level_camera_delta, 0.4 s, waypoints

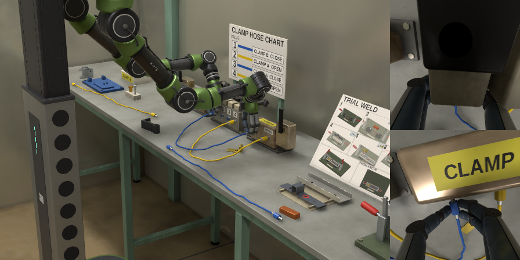R 223 917 2464, 0 100 0, 44 0 -90, 10, tips 0 -14 145, 12 12 146, -12 13 145. L 81 919 2724, -3 100 -1, 50 1 -87, 10, tips 0 14 144, 12 -14 146, -12 -13 146. Base. Camera 976, 0 35 94, 100 0 0

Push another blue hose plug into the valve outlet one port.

R510501506500500500490t500528485i500476488m500478489 L508499506501500498490t500473485i500522490m500523489 B500500500
